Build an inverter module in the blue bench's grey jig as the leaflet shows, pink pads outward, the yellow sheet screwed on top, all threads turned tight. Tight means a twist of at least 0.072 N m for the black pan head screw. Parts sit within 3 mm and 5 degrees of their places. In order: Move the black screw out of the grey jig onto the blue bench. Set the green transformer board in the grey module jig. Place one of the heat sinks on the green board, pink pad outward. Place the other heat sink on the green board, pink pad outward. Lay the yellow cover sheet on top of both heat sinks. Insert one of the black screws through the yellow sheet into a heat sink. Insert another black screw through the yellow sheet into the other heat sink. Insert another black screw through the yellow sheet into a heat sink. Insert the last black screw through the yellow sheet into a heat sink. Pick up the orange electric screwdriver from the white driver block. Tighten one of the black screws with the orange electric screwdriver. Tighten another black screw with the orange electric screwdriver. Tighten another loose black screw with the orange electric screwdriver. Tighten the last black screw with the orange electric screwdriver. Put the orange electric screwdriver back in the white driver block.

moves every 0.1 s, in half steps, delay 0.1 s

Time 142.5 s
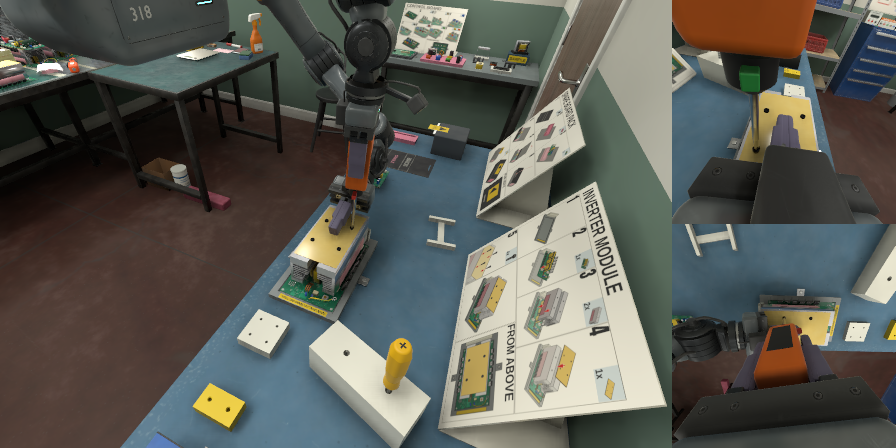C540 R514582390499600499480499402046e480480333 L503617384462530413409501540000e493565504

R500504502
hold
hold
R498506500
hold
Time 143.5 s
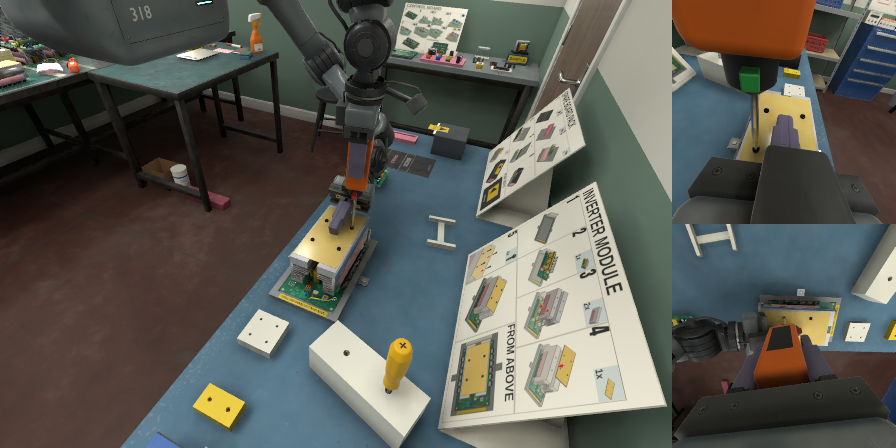C540 R514582390499600499480499402046e480480333 L503617384462530413409501540000e493565504

hold
hold
hold
hold
R498506500
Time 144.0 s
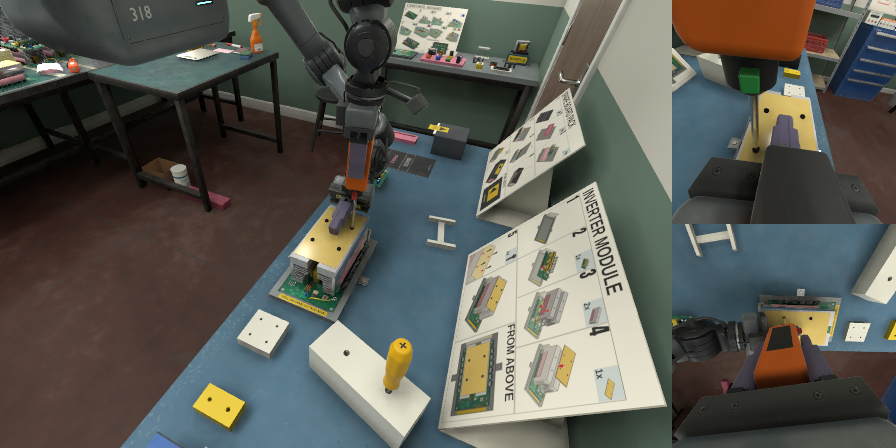C540 R514582390499600499480499402046e480480333 L503617384462530413409501540000e493565504

hold
R498508502
hold
R500506502
hold
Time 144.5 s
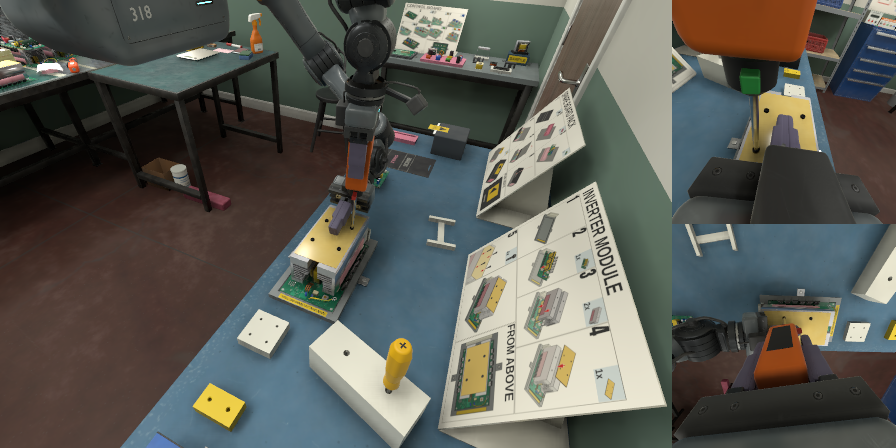C540 R514582390499600499480499402046e480480333 L503617384462530413409501540000e493565504

hold
R498508500
hold
hold
R498506502
